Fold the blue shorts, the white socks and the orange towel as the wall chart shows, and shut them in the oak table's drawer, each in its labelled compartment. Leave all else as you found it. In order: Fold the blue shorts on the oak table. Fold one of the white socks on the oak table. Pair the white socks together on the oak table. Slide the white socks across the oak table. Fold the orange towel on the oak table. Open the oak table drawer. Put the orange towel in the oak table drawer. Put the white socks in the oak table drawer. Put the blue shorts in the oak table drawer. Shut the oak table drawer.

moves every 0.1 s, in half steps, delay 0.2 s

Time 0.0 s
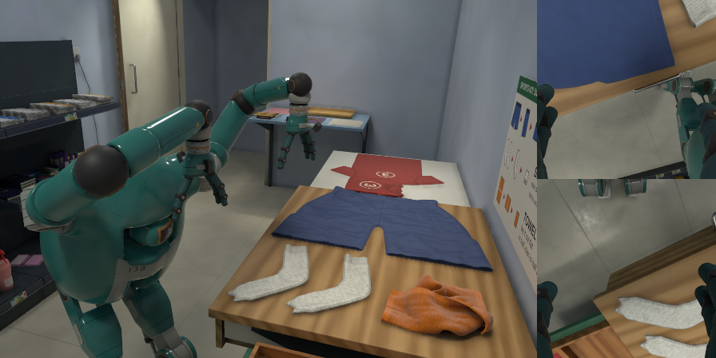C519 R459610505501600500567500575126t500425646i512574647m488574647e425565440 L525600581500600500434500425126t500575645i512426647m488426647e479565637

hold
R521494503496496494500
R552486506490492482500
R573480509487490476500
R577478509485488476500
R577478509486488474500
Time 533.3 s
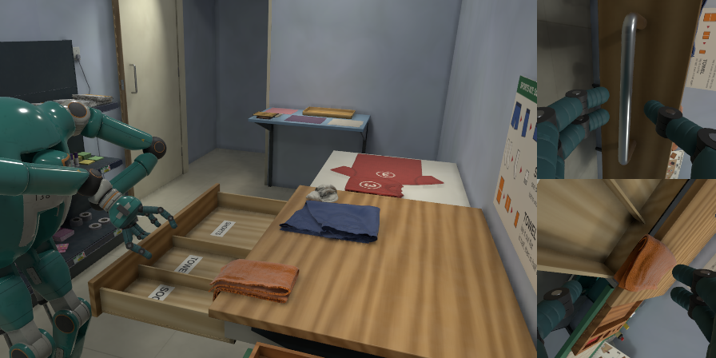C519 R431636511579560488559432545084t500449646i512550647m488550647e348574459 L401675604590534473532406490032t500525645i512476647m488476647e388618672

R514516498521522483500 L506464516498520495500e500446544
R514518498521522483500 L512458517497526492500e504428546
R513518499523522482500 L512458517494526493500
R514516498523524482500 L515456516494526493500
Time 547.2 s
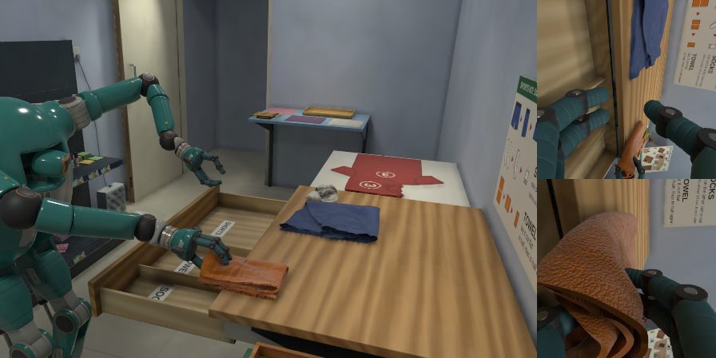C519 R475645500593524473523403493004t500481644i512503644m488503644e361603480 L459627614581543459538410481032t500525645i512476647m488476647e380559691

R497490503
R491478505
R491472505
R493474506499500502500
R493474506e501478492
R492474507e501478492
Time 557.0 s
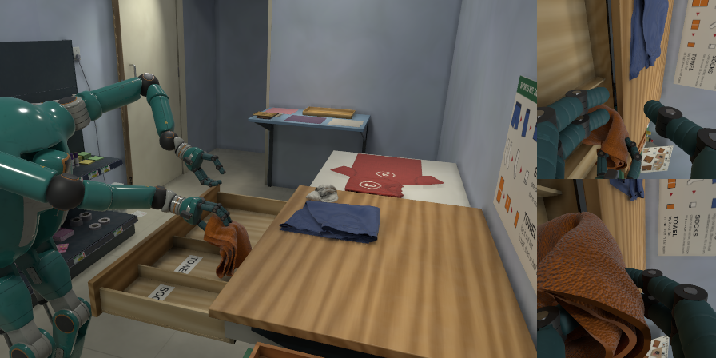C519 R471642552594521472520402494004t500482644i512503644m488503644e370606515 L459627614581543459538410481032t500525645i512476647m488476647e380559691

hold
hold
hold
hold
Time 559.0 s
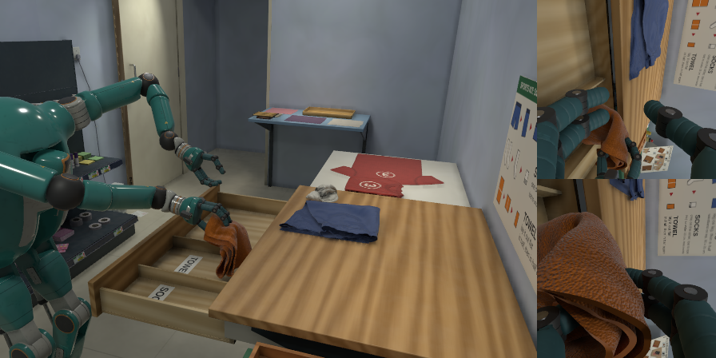C519 R471642552594521472520402494004t500482644i512503644m488503644e370606515 L459627614581543459538410481032t500525645i512476647m488476647e380559691

hold
hold
hold
R504506500499500497500
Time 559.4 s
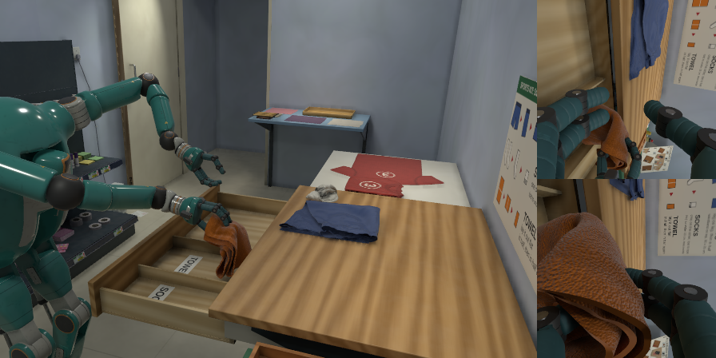C519 R471642552594521472520402494004t500482644i512503644m488503644e370606515 L459627614581543459538410481032t500525645i512476647m488476647e380559691

R508510497
R508514497499500497500
R508514497499500497500
R508516497499500497500e501504513
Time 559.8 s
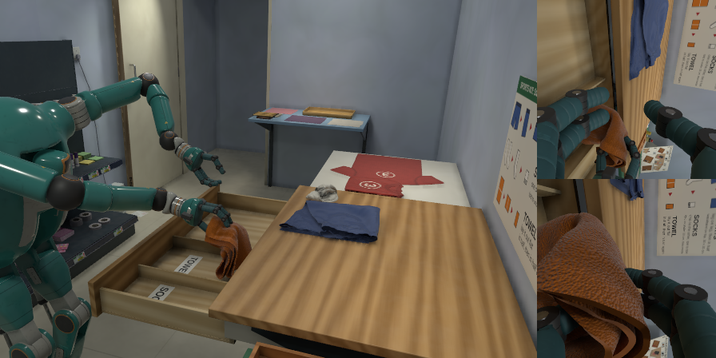C519 R472643552594520472519402494004t500482644i512503644m488503644e370607516 L459627614581543459538410481032t500525645i512476647m488476647e380559691

R508512497499500497500e500502511
R497510501m500485493e498504504
R487510505501500503500
R482510505
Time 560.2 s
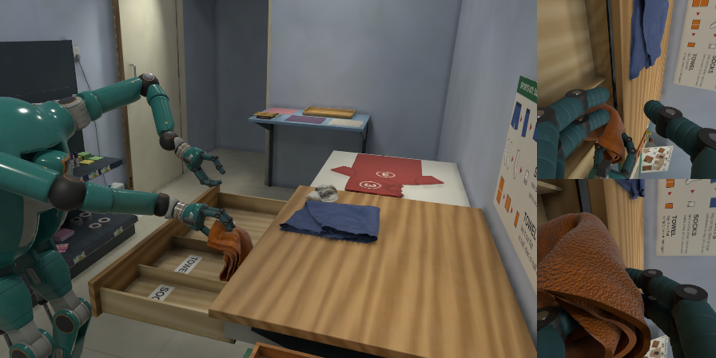C519 R473646551594518471517402495004t500482644i512503644m488503644e370608519 L459627614581543459538410481032t500525645i512476647m488476647e380559691

R482508505501500503500
R482508505500500504500i500485493
R482508505500500504500
R482508505500500504500
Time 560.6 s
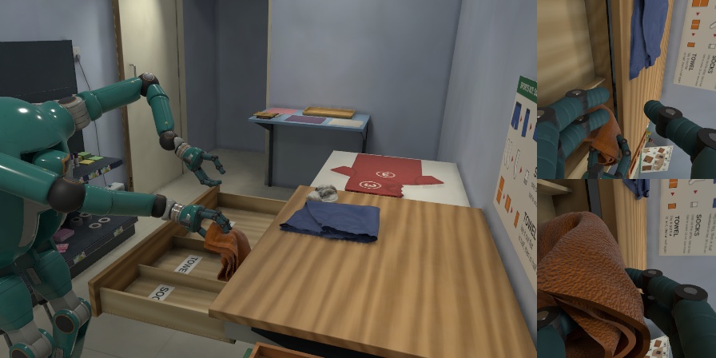C519 R470649553594519472518402494004t500481644i512503644m488503645e369609517 L459627614581543459538410481032t500525645i512476647m488476647e380559691

R482508505t500522490
R483508508503500503500
R483510508502500505500
R482510505502500505500
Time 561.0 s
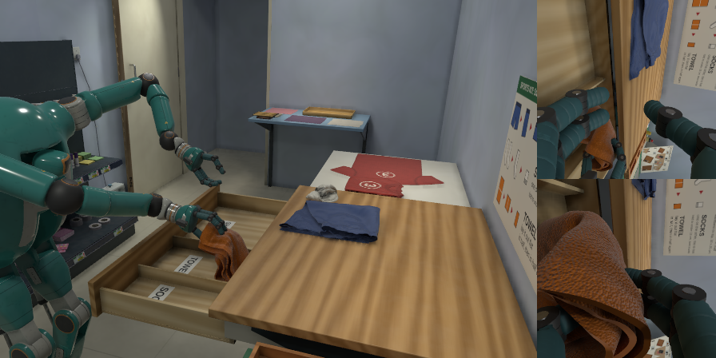C519 R466650554593522472521402494004t500481644i512502644m488503645e369609515 L459627614581543459538410481032t500525645i512476647m488476647e380559691

R482510505502500505500
R482510505501500507500
R481510507503500508500
R481512507503500508500e500496496
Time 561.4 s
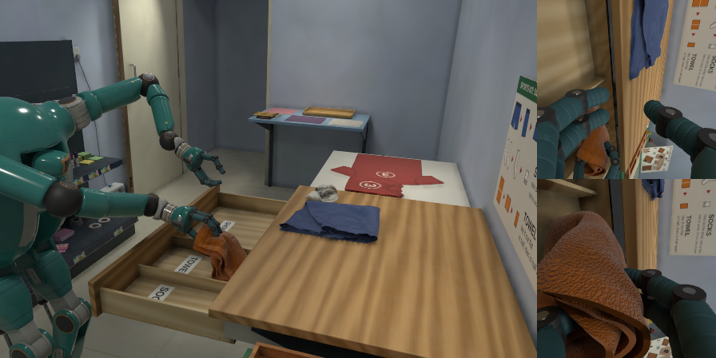C519 R463653555592526472525403492004t500481644i512502644m488503645e369611514 L459627614581543459538410481032t500525645i512476647m488476647e380559691

R481512507503500508500
R482512505503500508500
R482514505502500510500
R482512505501500507500
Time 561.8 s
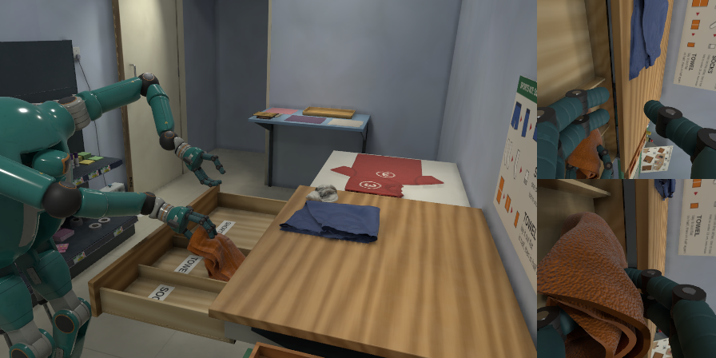C519 R459655556591532473530405491004t500481644i512502644m488503644e368610513 L459627614581543459538410481032t500525645i512476647m488476647e380559691

R481510507501500507500
R482510505503500508500
R484508506503500508500
R489508504
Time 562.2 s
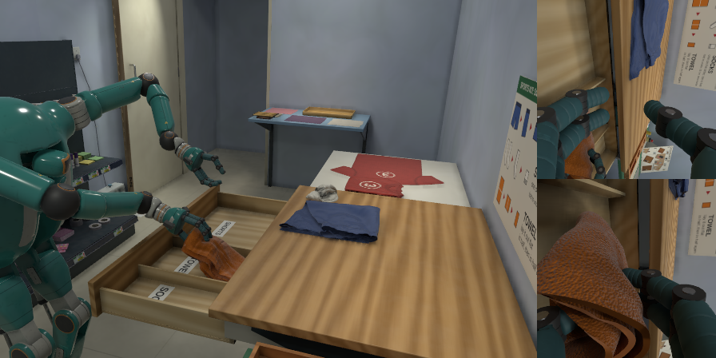C519 R455658558589537473536407490004t500481644i512502644m488503644e368611512 L459627614581543459538410481032t500525645i512476647m488476647e380559691

hold
hold
hold
hold
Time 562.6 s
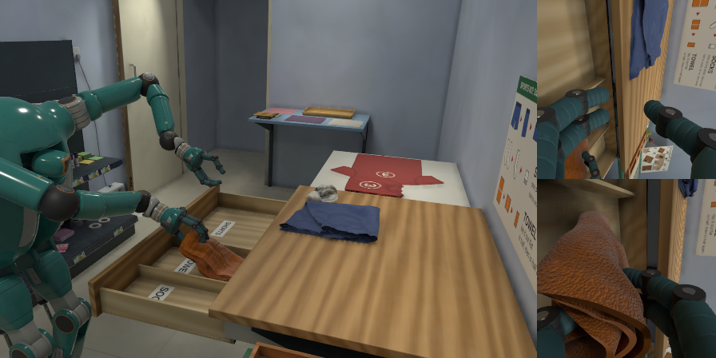C519 R452659558588541474539409488004t500481644i512502644m488503644e368612511 L459627614581543459538410481032t500525645i512476647m488476647e380559691

hold
R495504502502500505500
R488510503502500510500
R485514504504500511500
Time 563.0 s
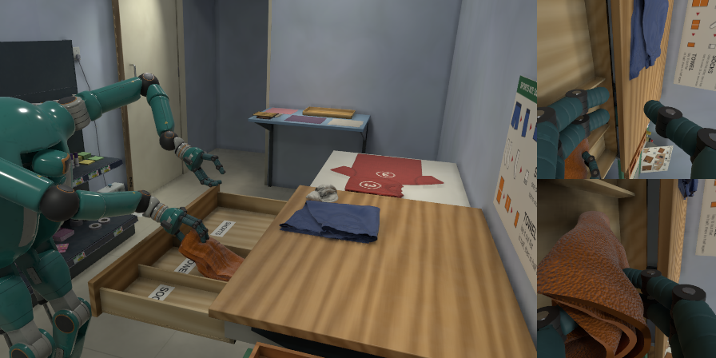C519 R452659558588541474539409488004t500481644i512502644m488503644e368612511 L459627614581543459538410481032t500525645i512476647m488476647e380559691

R485514504504500511500
R485512504503500512500
R485512504503500512500
R485512504504500511500
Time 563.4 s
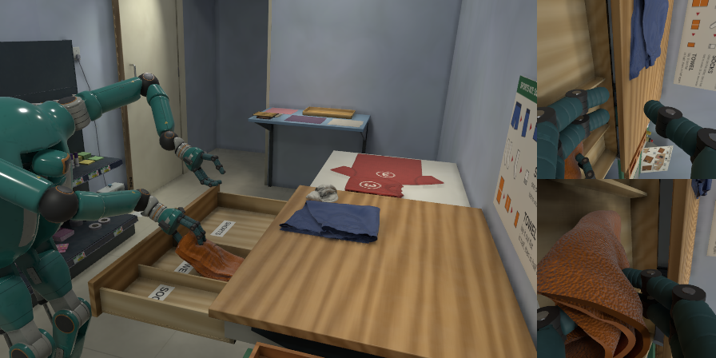C519 R449662559585547475545412486004t500481644i512502644m488502644e367613510 L459627614581543459538410481032t500525645i512476647m488476647e380559691

R485512504504500511500e503498499
R485512504502500510500e502496501
R487512505502500510500e502498501
R489512506503500512500
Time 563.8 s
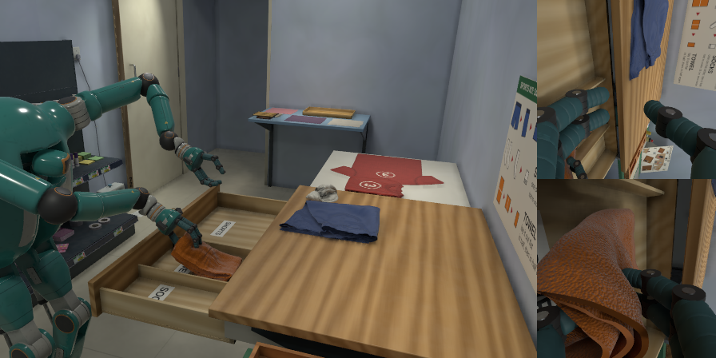C519 R446665560581554476551416484004t500481644i512502644m488502644e367613510 L459627614581543459538410481032t500525645i512476647m488476647e380559691

R491512505505500513500
R494508504504500511500
R493510501503500512500
R493510501503500512500
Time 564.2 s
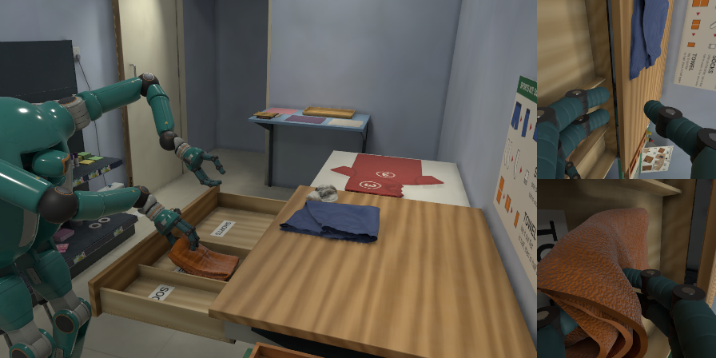C519 R444668561576562478559421482004t500481644i512502644m488502644e367613510 L459627614581543459538410481032t500525645i512476647m488476647e380559691

R493510501504500511500
R493510501504500511500
R493508501504500511500
R497506503501500507500
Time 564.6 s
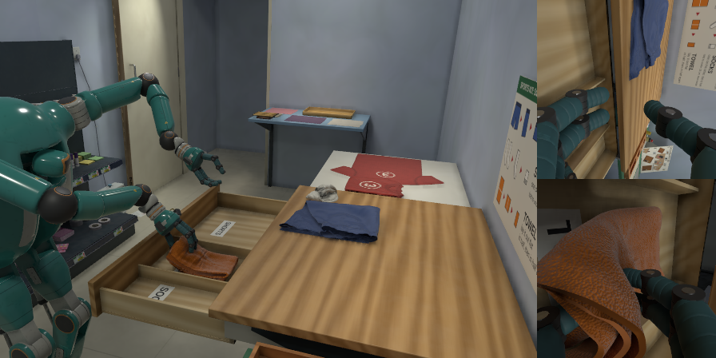C519 R442670561571567479565426481004t500481644i512502644m488502644e367613509 L459627614581543459538410481032t500525645i512476647m488476647e380559691

R499502502
hold
Rm500486493
hold
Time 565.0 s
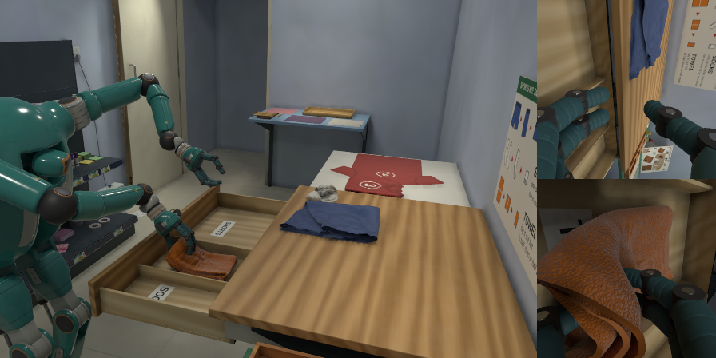C519 R441672562567572480569430480004t500481644i512502644m488502644e367613510 L459627614581543459538410481032t500525645i512476647m488476647e380559691

hold
hold
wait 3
R498502499501500503500
Rt500519492i500491495m500491495
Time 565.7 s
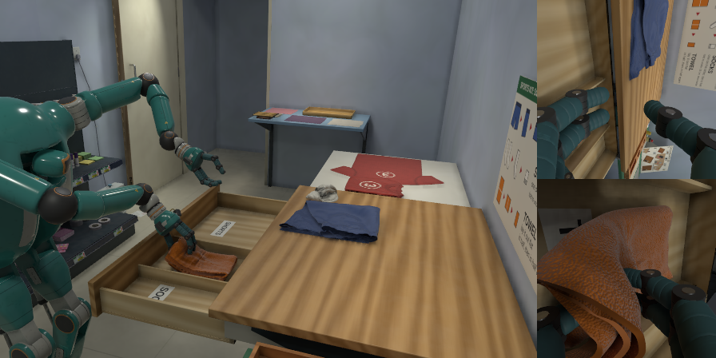C519 R441671562567572480569430480004t500481644i512502644m488502644e367613510 L459627614581543459538410481032t500525645i512476647m488476647e380559691

R500502500501500503500t500507497i500506500m500506500
R499504502501500503500t500495500i500521502m500520502
R497504501501500503500t500492501i500523502m500522502
R497502501500500504500t500490502i500521502m500521502
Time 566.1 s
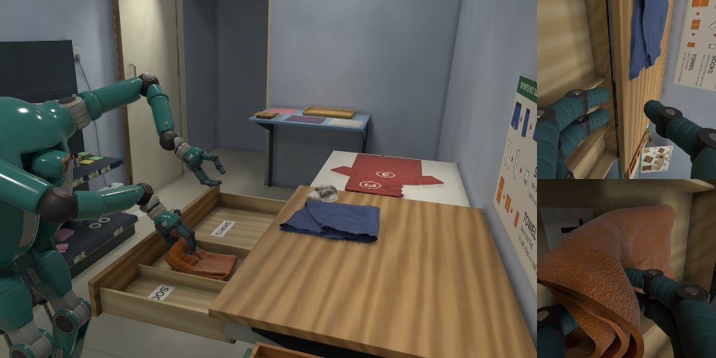C519 R441672562566573480570431479008t500481644i512506645m488506645e367613510 L459627614581543459538410481032t500525645i512476647m488476647e380559691

R498502499500500504500t500495502i500509501m500510501
R500502500501500503500t500499500i500502500m500503500
R500502500503500503500m500499500
R499502502
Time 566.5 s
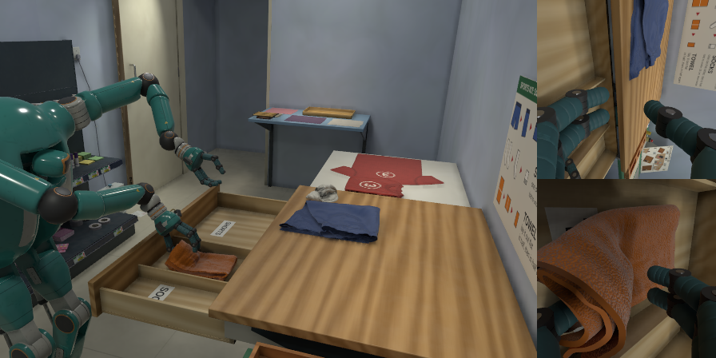C519 R440673562564575481572433479038t500472646i512527647m488527647e367613510 L459627614581543459538410481032t500525645i512476647m488476647e380559691

R498502499501500503500
R497502501501500503500
R496494500501500503500
R492488503500500504500
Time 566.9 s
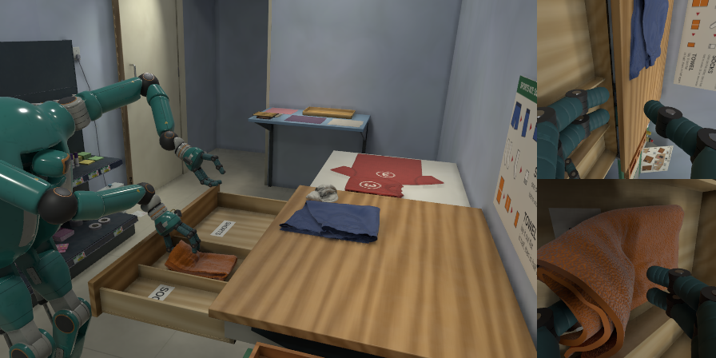C519 R440673562562576481573435478037t500473645i512527647m488526647e367613510 L459627614581543459538410481032t500525645i512476647m488476647e380559691

R492484503500500504500
R492486503501500503500
R490486502501500503500
R490484502502500505500
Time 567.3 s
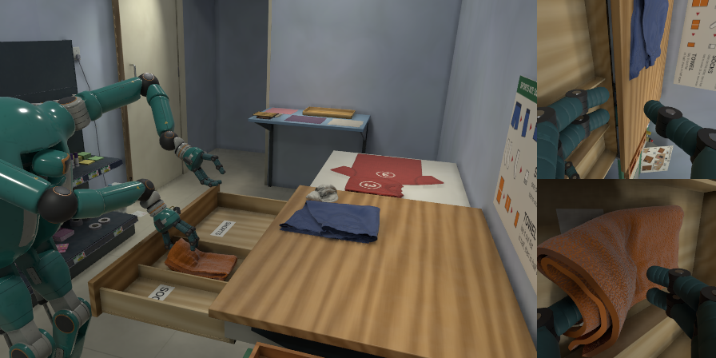C519 R438671563560578482575437478037t500473645i512527647m488526647e367612509 L459627614581543459538410481032t500525645i512476647m488476647e380559691

R492484503
R492484503501500503500
R489486504500500504500
R490484502e506486496
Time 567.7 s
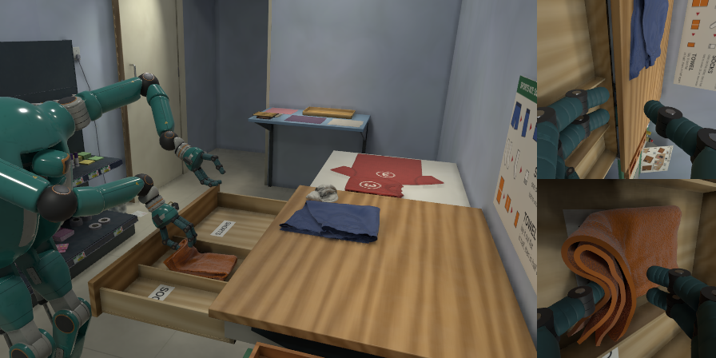C519 R437668563558580483576439477037t500473645i512527647m488526647e368611508 L459627614581543459538410481032t500525645i512476647m488476647e380559691

R490482502501500503500
R489480504
R490476502
R488476503
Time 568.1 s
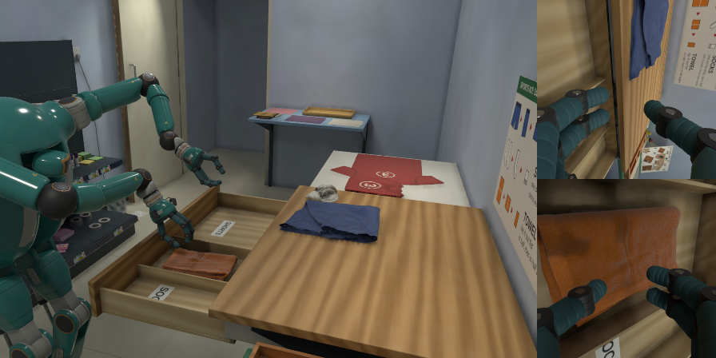C519 R435664564556581483578441477037t500473645i512526647m488526647e369609507 L459627614581543459538410481032t500525645i512476647m488476647e380559691

R488478503
R488478503
R489476504
R489474504
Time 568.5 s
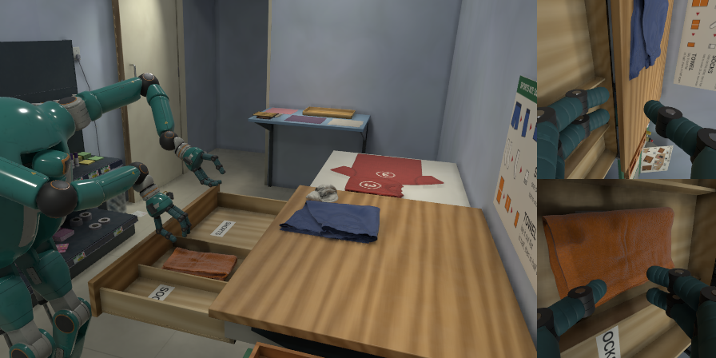C519 R432659565556581483578441477037t500473645i512526647m488526647e369607506 L459627614581543459538410481032t500525645i512476647m488476647e380559691

R496470498499500497500
R501464492
R504460491499500497500
R504460491499500497500e506472492
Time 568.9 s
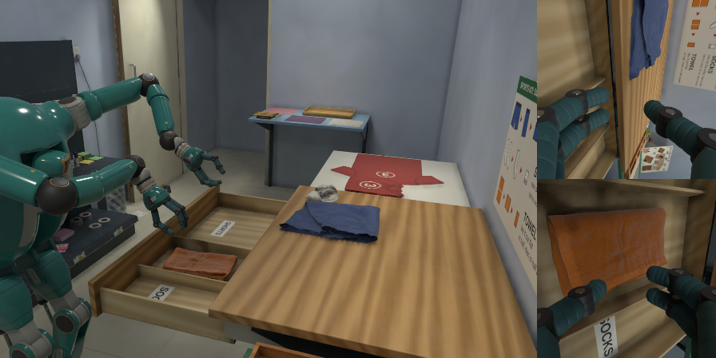C519 R430653565557580483577440477037t500473645i512526647m488526647e370605505 L459627614581543459538410481032t500525645i512476647m488476647e380559691

R506460492499500497500
R506462492499500497500
R503476493
hold
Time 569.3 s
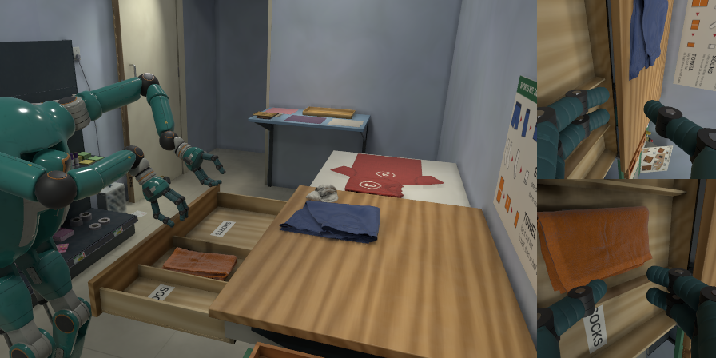C519 R431644563559579483576439477037t500473645i512526647m488526647e371600503 L459627614581543459538410481032t500525645i512476647m488476647e380559691

hold
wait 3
R499502502
hold
hold
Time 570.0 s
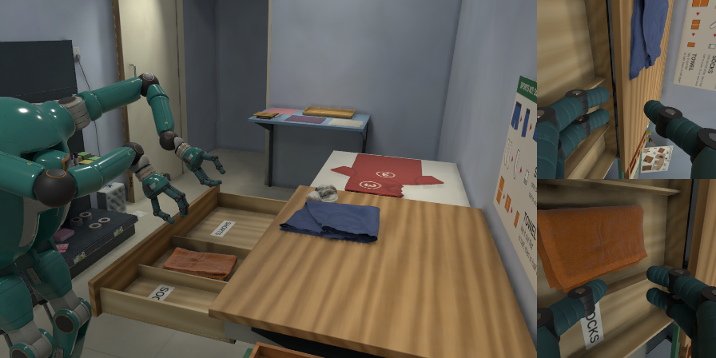C519 R432642562559579482576438477037t500473645i512526647m488526647e371598502 L459627614581543459538410481032t500525645i512476647m488476647e380559691

hold
B501501500
B502503500
B503506500
B505510500
B508514500
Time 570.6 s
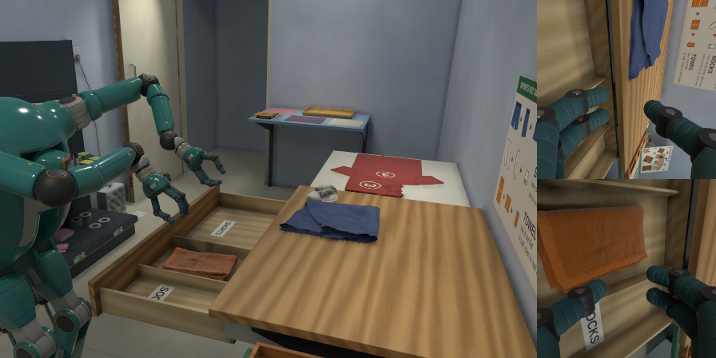C519 R432642562559579482575438477037t500473645i512526647m488526647e371599503 L459627614581543459538410481032t500525645i512476647m488476647e380559691

B510517500
B511519500
B512522500
B514525500
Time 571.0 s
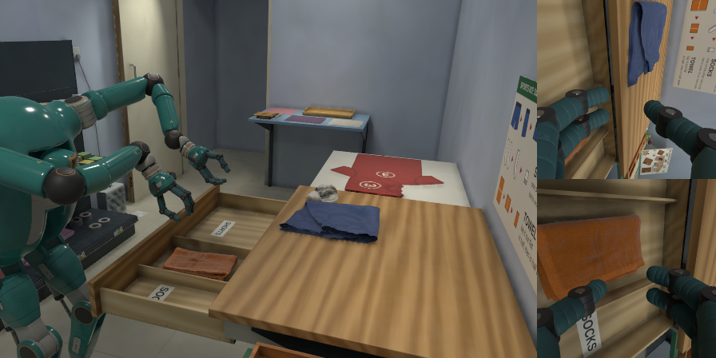C519 R436642567559579483575438477037t500473645i512526647m488526647e376599507 L464627619581543460538410481032t500525645i512476647m488476647e385559696

B515528500
B516530500
B518533500
B519534500
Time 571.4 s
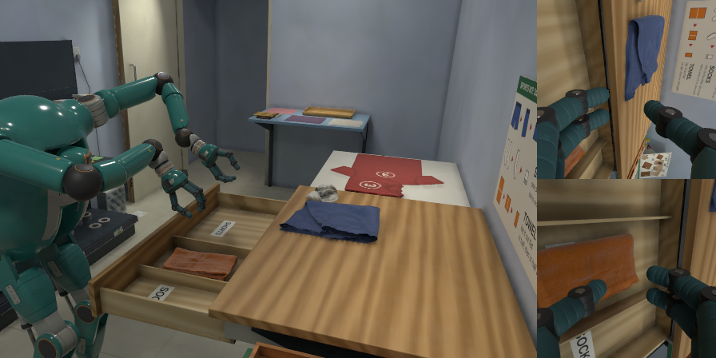C519 R444642574559579483575438477037t500473645i512526647m488526647e384599516 L471627626581543459538410481032t500525645i512476647m488476647e393559704

B520536500
B521537500
B521538500
B521539500
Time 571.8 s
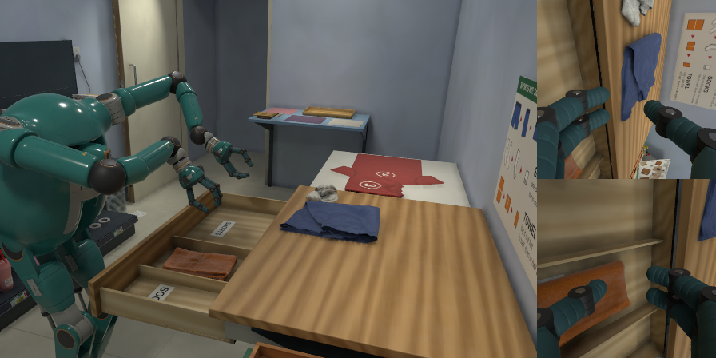C519 R455642585559579482576438477037t500473645i512526647m488526647e396599527 L483627637581543459538410481032t500525645i512476647m488476647e405559716

R500500500 B522540500
B522540500
B522539500
B521539500
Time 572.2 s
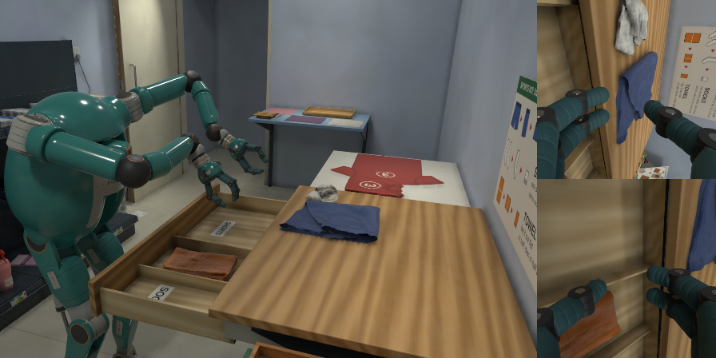C519 R471642600559579482575438477037t500473645i512526647m488526647e410599541 L498627652581543459538410481032t500525645i512476647m488476647e419559729

B521539500
B521537500
B520536500
B519535500
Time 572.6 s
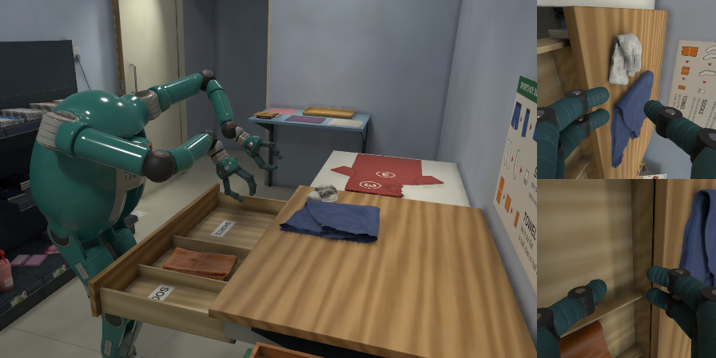C519 R484642614559579482576438477037t500473645i512526647m488526647e424599554 L512627666581543459538410481032t500525645i512476647m488476647e433559743

B518533500
B517531500
B516528500
B514526500
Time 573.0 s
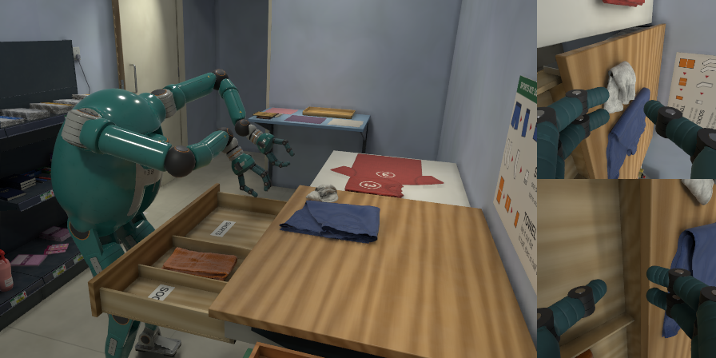C519 R497642626559579482576438477037t500473645i512526647m488526647e436599566 L524627678581543459538410481032t500525645i512476647m488476647e445559755

B513523500
B511521500
B510518500
B508514500
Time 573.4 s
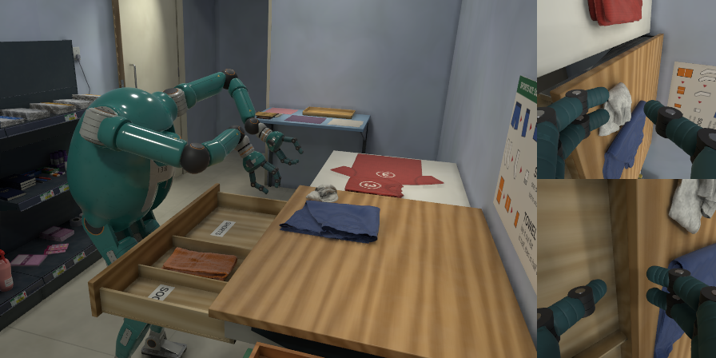C519 R506642635559579482576439477037t500473645i512526647m488526647e445599575 L533627687581543459538410481032t500525645i512476647m488476647e454559764

B506511500
B504507500
B502504500
hold
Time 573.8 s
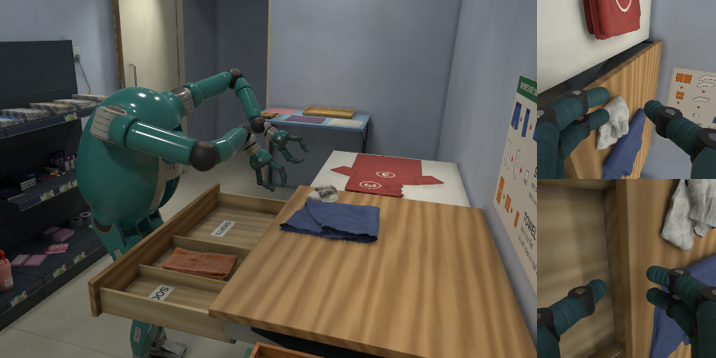C519 R512642640559579482576439477037t500473645i512526647m488526647e451599581 L539627692581543459538410481032t500525645i512476647m488476647e460559769

hold
hold
hold
hold
